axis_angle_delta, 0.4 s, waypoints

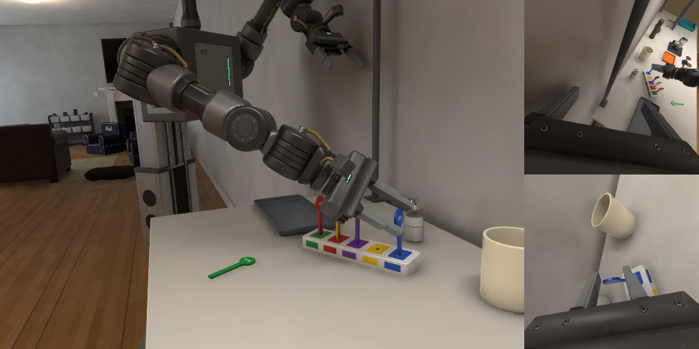R 770 -473 93, 82 23 -53, -21 -74 -64, 41. L 566 -27 359, 66 -38 -65, -48 -87 2, 110. Camera 849 -1117 315, -44 87 -22, 90 44 -5

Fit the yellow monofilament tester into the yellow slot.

right position: -5.0 -0.5 2.8
left position: 0.0 0.0 0.0
